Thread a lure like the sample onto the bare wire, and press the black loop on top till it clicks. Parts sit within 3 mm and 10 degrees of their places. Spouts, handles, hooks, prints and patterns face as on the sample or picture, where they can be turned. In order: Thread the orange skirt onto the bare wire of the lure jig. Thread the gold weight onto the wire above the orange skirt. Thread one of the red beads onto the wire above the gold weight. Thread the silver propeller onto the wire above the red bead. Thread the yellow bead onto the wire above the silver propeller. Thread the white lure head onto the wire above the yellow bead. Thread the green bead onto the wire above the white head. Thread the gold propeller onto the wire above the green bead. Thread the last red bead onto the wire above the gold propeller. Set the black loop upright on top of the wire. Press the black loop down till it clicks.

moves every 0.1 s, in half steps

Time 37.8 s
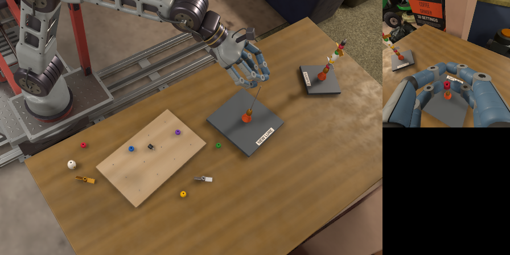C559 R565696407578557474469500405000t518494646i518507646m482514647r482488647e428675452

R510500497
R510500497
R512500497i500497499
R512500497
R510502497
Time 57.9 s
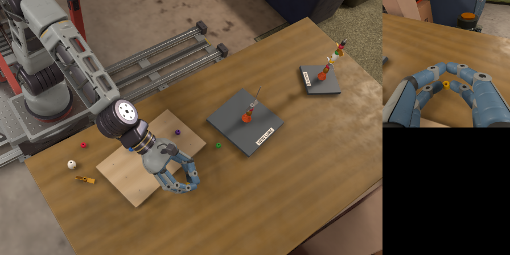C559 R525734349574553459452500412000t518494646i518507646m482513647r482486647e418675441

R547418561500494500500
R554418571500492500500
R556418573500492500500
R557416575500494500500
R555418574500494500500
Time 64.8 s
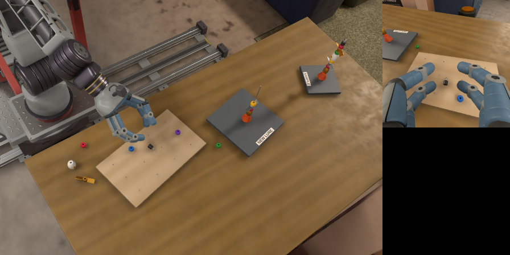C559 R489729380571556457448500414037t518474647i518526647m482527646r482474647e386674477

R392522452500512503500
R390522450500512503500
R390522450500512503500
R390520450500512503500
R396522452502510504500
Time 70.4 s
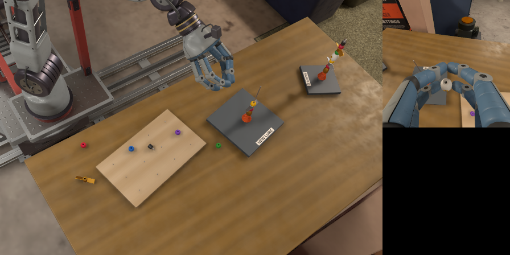C559 R544695401561559447434500425000t518495646i518508646m482516646r482483647e416673457

R598500541500502500500
R586504538
R562506527
R540504516
hold
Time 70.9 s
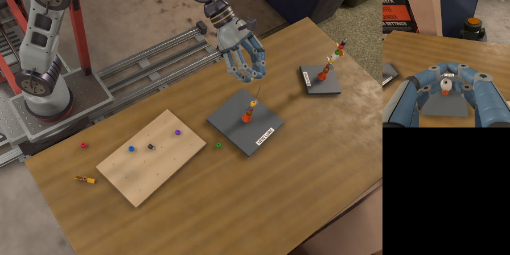C559 R563695409560559446433499425000t518495646i518508646m482516646r482483647e434677456

R506500502
R500498500
hold
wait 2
R501500498
R504500495
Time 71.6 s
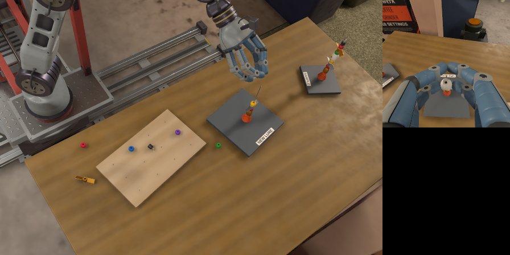C559 R564695409560559446434500425000t518495646i518508646m482516646r482483647e435677456

R507500493
R510500493500498500500
R510502493
R509502491
R509500491
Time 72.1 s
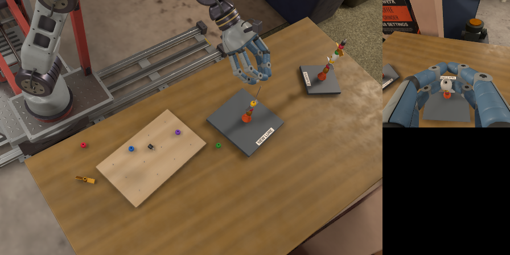C559 R566695407561559447434500425000t518495646i518508646m482516646r482483647e437678455

R510500490
R510500490500498500500
R510502493
R509500494
R509502494
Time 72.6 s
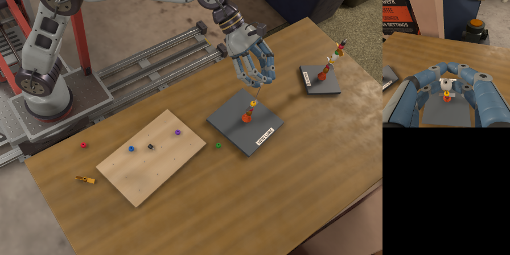C559 R569696405561559447435500424000t518495646i518508646m482516646r482483647e439679454

R505504494
R502510497
R500512500
R500510500
R500508500
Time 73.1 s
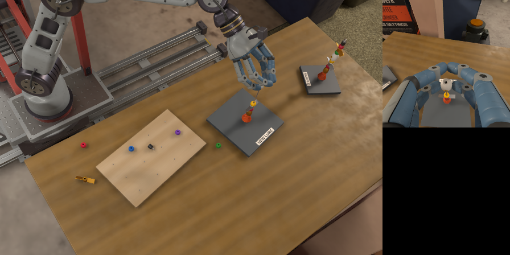C559 R569698404561559447435500424000t518495646i518508646m482516646r482483647e440679454

hold
hold
hold
R500508500
R500520500
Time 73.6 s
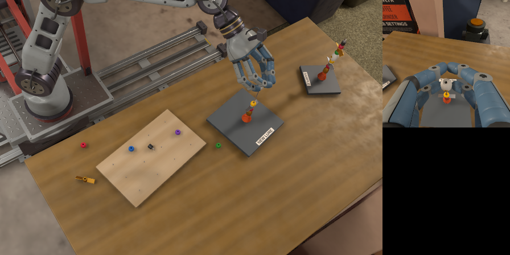C559 R569699404561559447435500424000t518495646i518508646m482516646r482483647e439679454

R500540500
R499556502
R500566500
R500566500
R498552499
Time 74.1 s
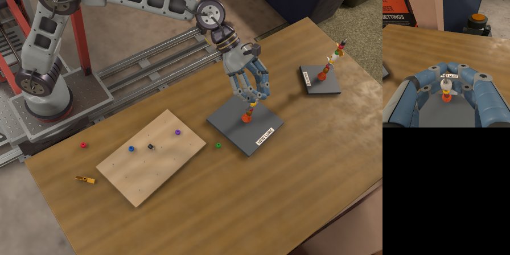C559 R570713404561559447435500424000t518495646i518508646m482516646r482483647e438679454

R497532500
R500514500
hold
R500502500
hold
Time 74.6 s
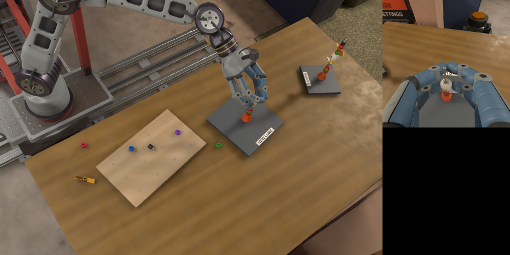C559 R569716404561559447435500424000t518495646i518508646m482516646r482483647e438678454

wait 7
Ri500496498
hold
hold
hold
Rt500498499i500501499m500498499r500502498
Rt500488500i500509500m500503500r500497499
Rt500483500i500515501m500507500r500494500
